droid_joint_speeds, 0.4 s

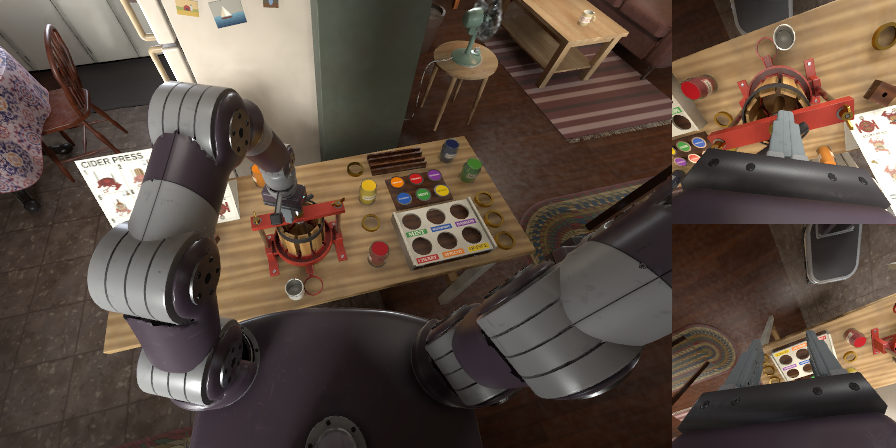R joints 59 1 28 118 1 33 -60, 209 -436 379, 0 1 -100, 0 100 1, 60. L joints -11 24 37 92 0 28 -3, 431 118 280, 0 0 -100, 24 97 0, 0. Torso joints 908. Base. Camera 8 -3 967, 50 0 -87, -1 -100 0

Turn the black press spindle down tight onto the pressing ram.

[0.00, 0.01, 0.00, -0.01, 0.00, 0.00, 0.00, 0.36, 0.16, 0.38, -0.22, -0.46, 0.00, 0.30, -0.11, 1.00, 0.000, 0.000, 0.000, 0.000]
